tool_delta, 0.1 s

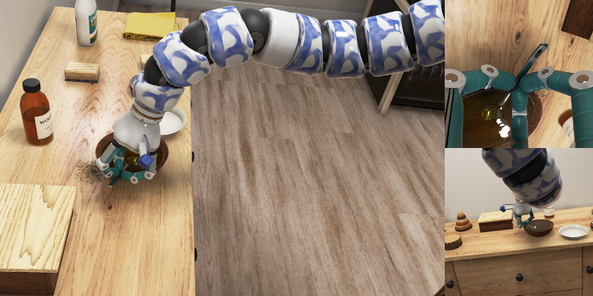R -124 635 654, -33 94 -10, -91 -29 29, 6, tips 0 -12 132, 8 6 131, -9 6 131. Camera 688, 8 64 77, 99 -13 0

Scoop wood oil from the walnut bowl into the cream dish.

R502501500499476492497t500501500i499499499m501499499
